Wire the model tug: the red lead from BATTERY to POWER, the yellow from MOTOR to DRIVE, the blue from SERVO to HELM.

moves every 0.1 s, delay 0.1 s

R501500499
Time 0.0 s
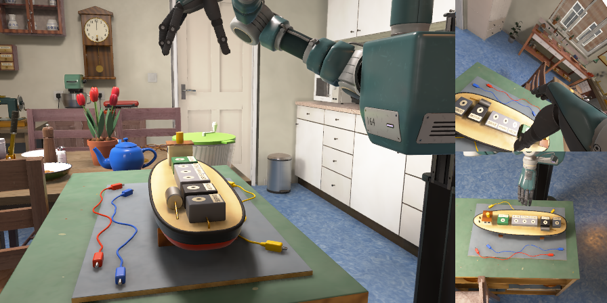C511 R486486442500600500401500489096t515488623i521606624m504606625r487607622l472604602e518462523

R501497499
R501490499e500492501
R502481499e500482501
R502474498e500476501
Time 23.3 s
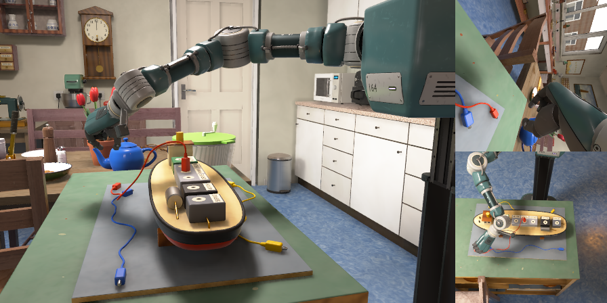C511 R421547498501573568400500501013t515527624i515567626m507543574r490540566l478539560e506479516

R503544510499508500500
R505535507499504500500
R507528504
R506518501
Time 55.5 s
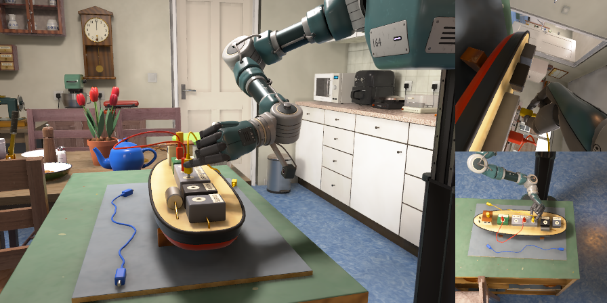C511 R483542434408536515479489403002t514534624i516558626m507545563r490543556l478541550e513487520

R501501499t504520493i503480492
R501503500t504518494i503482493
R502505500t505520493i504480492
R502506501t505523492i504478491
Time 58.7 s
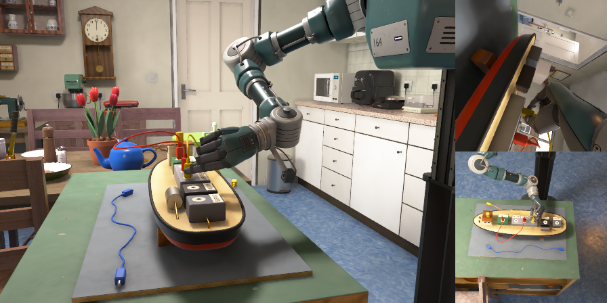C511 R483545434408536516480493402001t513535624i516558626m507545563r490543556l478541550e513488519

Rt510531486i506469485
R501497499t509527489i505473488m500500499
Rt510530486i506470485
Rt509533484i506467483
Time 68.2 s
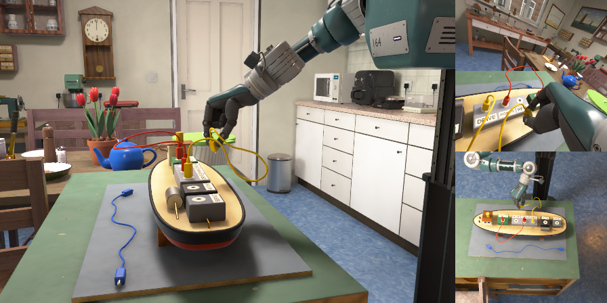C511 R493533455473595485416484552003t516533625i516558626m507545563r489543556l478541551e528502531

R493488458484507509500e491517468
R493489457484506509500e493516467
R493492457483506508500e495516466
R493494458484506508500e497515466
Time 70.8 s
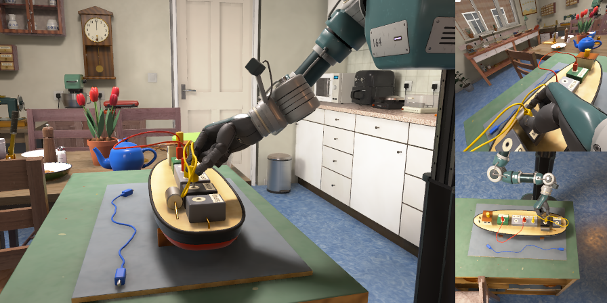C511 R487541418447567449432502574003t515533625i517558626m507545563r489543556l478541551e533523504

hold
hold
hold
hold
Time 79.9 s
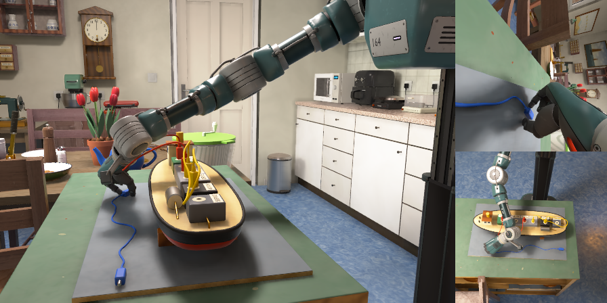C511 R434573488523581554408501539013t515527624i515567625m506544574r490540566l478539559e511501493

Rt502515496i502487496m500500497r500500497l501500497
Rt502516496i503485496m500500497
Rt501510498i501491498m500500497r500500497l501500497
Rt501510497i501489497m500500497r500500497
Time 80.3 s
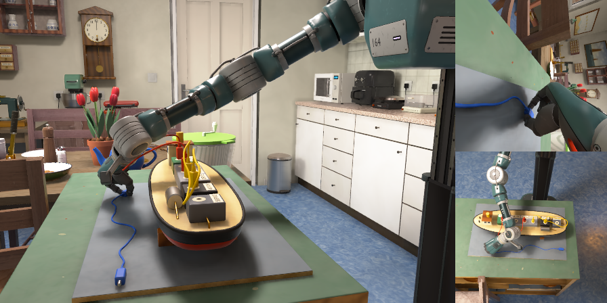C511 R433573488523581554408501539002t515535622i517560623m507544571r490540563l479539557e511501493

R502501499t502516494i503483494m500500497l500500498
Rt501509497i502491497m500500497r500500497l500500498
R502501499t501506498i501493498m500500497l500500498
Rt501509497i500490497m500500497r500501497l500501498
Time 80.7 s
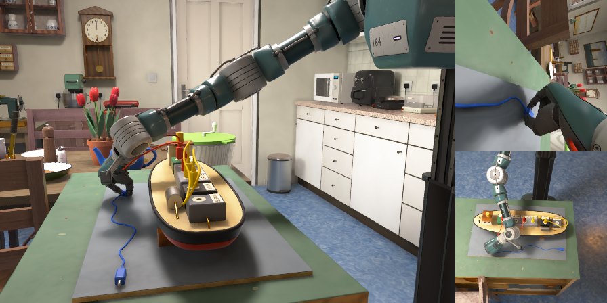C511 R433573488523581554408500539002t515535623i517560624m507544567r490540560l479540554e511501493

Rt502513495i502488495m500500497l500501498
Rt502516494i502485494r500501498
Rt503518493i503483493m500501498r500501498l500501499
R501497500t503520492i504480492l500501499
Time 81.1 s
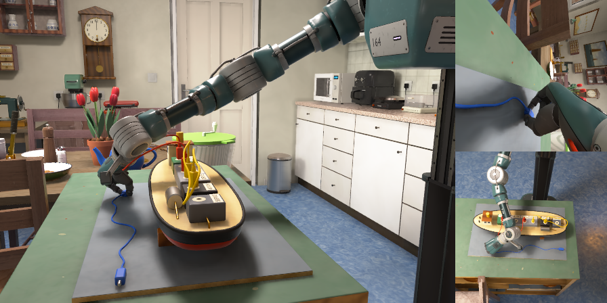C511 R433574488523581554408500539002t515535623i516560623m507544564r490541557l478541552e511501493

R500492500r500501499
R497480501t503522492i503478491r499502499
R494465502t503519493i498481492e493483512
R491453501499501502500t504511497i498489496m500500499e491478515
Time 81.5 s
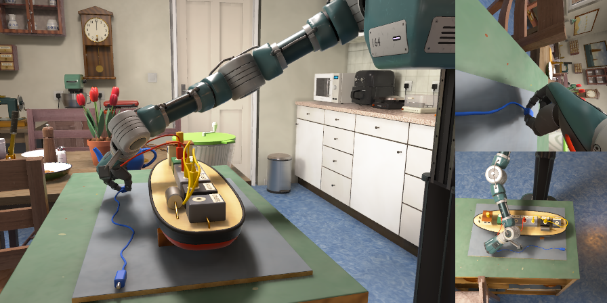C511 R432569489523581554408501539002t514535623i517559624m507545563r490543556l478541551e511500494

R490449499496502504500t504508498i501493498e493478517
R490451496492503507500t503508498e495481518
R491455494489505510500e499484519
R493460491487506512500t501510497i502490497e501488518
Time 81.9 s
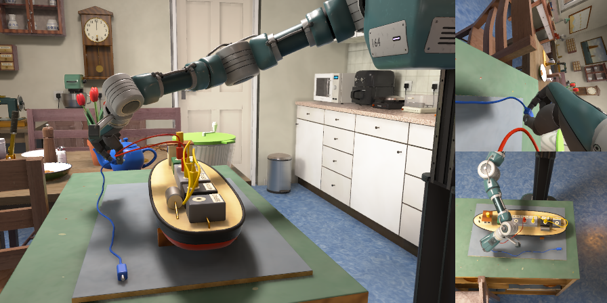C511 R428550488519586547409497541003t516534623i516560624m507545562r489543556l478542551e508491502

R495462488486506513500e502490517
R498463485485506513500e502493515
R501464483485506513500e502495513
R504466481485506513500e503497512
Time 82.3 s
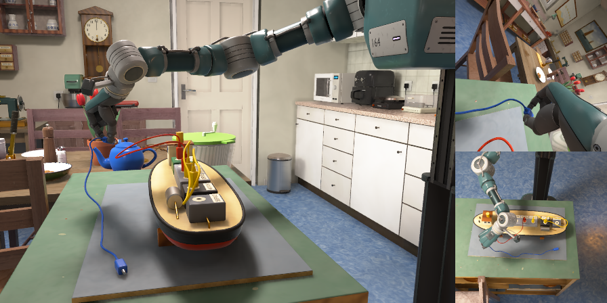C511 R425535482505596527414490550003t516534623i516560624m507545562r489543556l478542551e509487510

R508469479486506513500e504498512
R514472478486506513500
R520475478486506513500
R526480478485506513500t501512496i501489496m500500501
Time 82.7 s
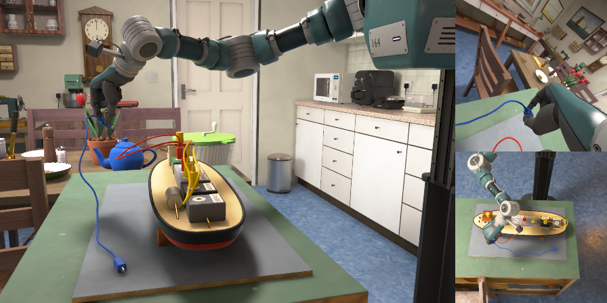C511 R428523473488599508421486560003t516534623i516560624m507545562r489543556l478542551e510486515

R531485480485506513500t501514495i502486495
R535490482485506513500t501517494i502483494
R537493484485506512500t502520493i503481493
R539497486486506512500t503522492i504479491e518516516
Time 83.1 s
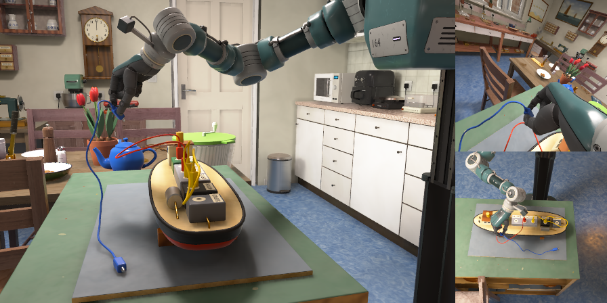C511 R440517465470595489429486569002t516535623i516559624m507545563r489543556l478542551e516491522

R540499488486506513500t503524490i505476489e519515516
R541502490486505513500
R541505491485505512500
R540509494485506512500
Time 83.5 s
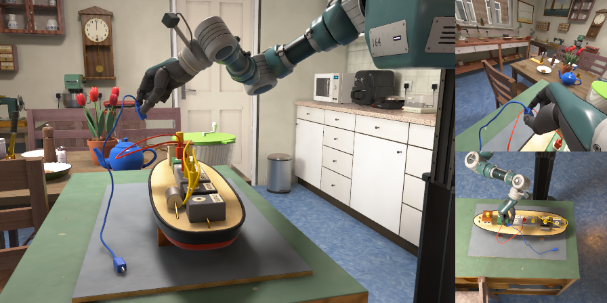C511 R455517461452584474437488577002t516535623i516559625m507545563r489543556l478542551e523498528

R539513495485506513500t502521492i504478491e527520513
R536517498486506513500t502518493i504481492e528518513
R532521499487505512500t501511497i502488496m500500499e529517512
R527524501490504509500t501509497i499490496e527516510
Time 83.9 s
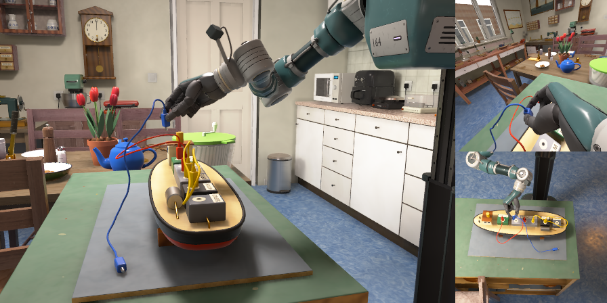C511 R469522459436567463445494584002t515535623i519559625m507545563r489543556l478542551e534506533

R520525501493503506500t502509497e521511509
R514525501t503510497e516508506
R508525501m500500501e513506504
R505522500500500500500e509505502
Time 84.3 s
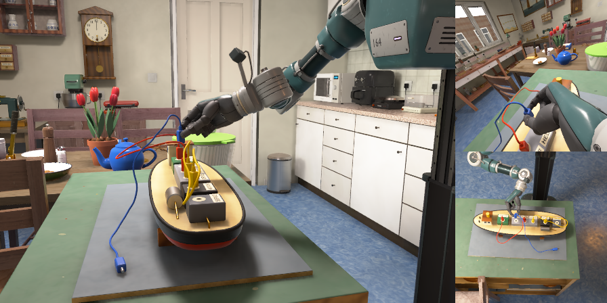C511 R476532460430559460449498586003t515534624i516559624m507545562r489543556l478542551e543512536

R503516499
R502510499
hold
R501501500
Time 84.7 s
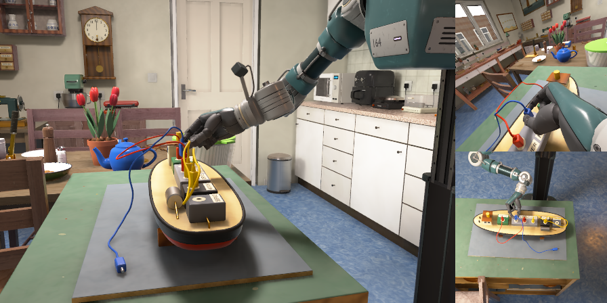C511 R477538460430559460449498586003t516534624i516559624m507545563r489543556l478542551e545514536

R501500499
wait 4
R501503499500500501500t500511497i501491497
R502507499499500502500
R502508498
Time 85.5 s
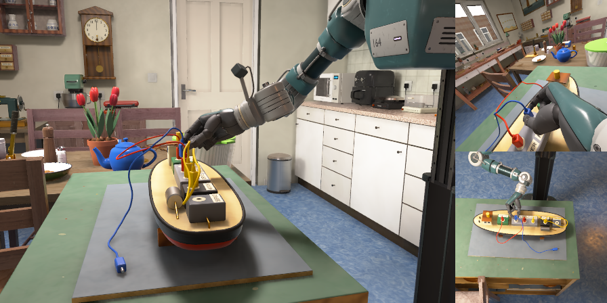C511 R477539460430559460449497586003t516534624i516559624m507545563r489543556l478542551e546514536

R501506499
R501504499
R501503499
hold
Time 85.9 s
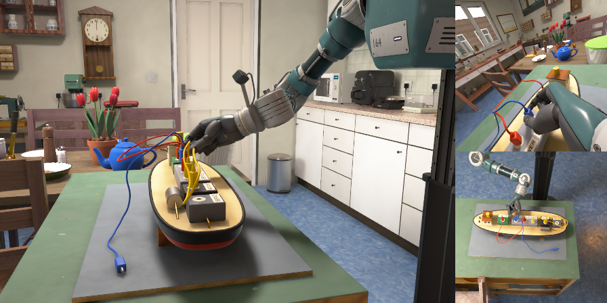C511 R477542460429557459449498586003t515534624i516559624m507545563r489543556l478542551e547515536

R501501499
Rt501513496i502487496
Rt502516494i503485494
Rt502519493i503482493
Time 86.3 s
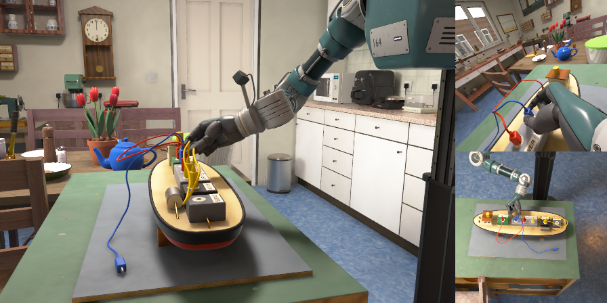C511 R477542460429557459449498586002t515534624i516559625m507545563r489543556l478542551e547515536

Rt502521491i503480491
Rt502523490i504477490
R501502499t503529486i506472486
R502504499t503530486i506471485
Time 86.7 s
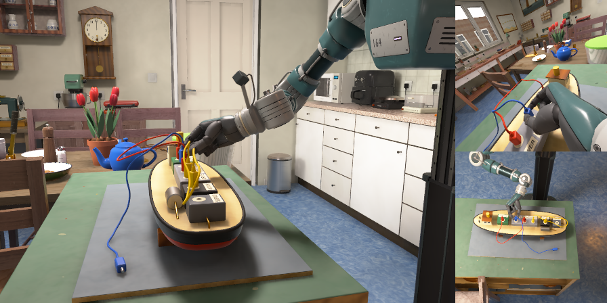C511 R477542460429557459449498586002t516535623i516559624m507545563r489543556l478542551e547515536

R502506498t503531485i506470484
R501507498501500500500
R501508499
R502509499
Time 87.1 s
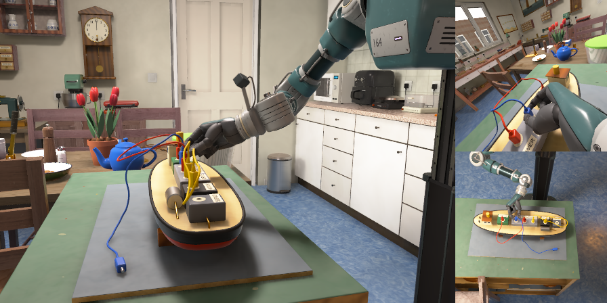C511 R477543460429557459449497586001t516536623i516559624m507545563r489543556l478542551e547516535

R502510499
R501510498
R501509498e506505499
Re509506499
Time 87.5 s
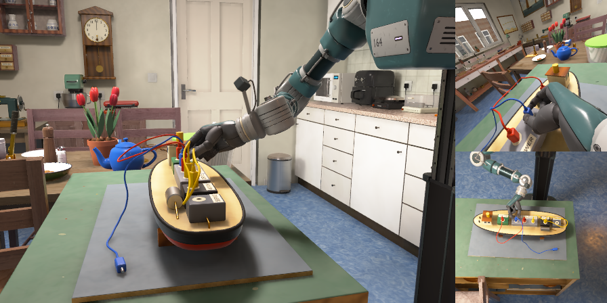C511 R477545460428557459449497586001t517536623i517559624m507545563r489543556l478542551e548516535

R501506499
R501500499
R500497500
R500496499t500530486i505469484
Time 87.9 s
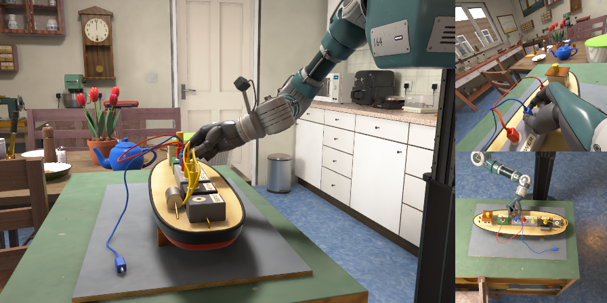C511 R477545460429557459449497586001t517536623i516559624m507545563r489543556l478542551e550517535

R501496499
Rt501527488i505472486
Rt502529487i505470485
R501497500500500501500t503530486i506469484
hold
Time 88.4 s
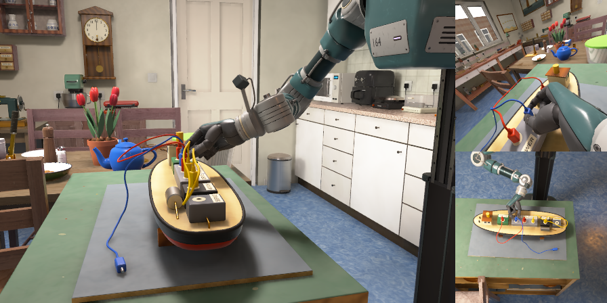C511 R477544460429558459449497586001t515536623i516559625m507545563r489543556l478542551e550517535

hold
R501500499
R501502499t502524490i505476489
Rt500508497i501491497
R501502500t500499500i500501500
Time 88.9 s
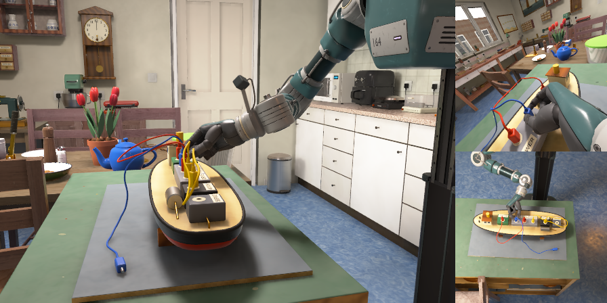C511 R477544460429557459449497586001t515536623i516559625m507545563r489543556l478542551e550517535

Rt500499500i500501500
R501502499t500499500i500502500
Rt500499500i500502500
Rt500494500i500505500m500500502r500499501l500499501
